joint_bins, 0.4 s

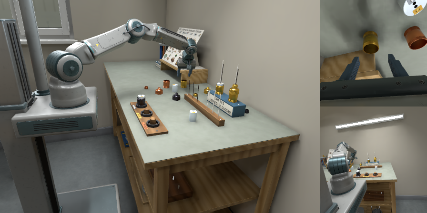R joints -33 66 -33 51 64 66 92, 727 346 91, 7 50 -86, -99 15 0, 64. Torso joints 551. Base. Camera 215 -931 432, 25 89 -39, 97 -26 2

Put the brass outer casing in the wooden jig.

132 143 133 118 130 121 126 122 128 128 128 128
